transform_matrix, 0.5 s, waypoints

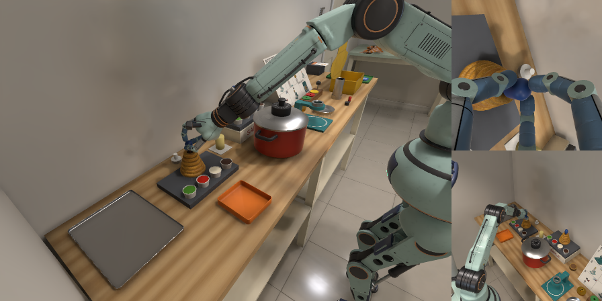R 667 438 144, 73 24 -64, 57 -73 38, 19, tips 0 -21 146, 10 5 142, -17 11 146. Base. Camera 143 879 545, 53 -64 -55, -79 -61 -5
matrix: 0.376 0.570 0.731 0.667 0.644 -0.728 0.235 0.438 0.666 0.383 -0.641 0.144; gripper: 0.019; thumb: 0.000 -0.021 0.146; index: 0.010 0.005 0.142; middle: -0.017 0.011 0.146
base: 0.000 0.000 0.000

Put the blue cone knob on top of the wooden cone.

matrix: 0.368 0.569 0.736 0.667 0.639 -0.729 0.244 0.438 0.675 0.381 -0.632 0.143; gripper: 0.037; thumb: 0.000 -0.028 0.147; index: 0.022 0.013 0.145; middle: -0.024 0.014 0.146
base: -0.001 0.000 0.000
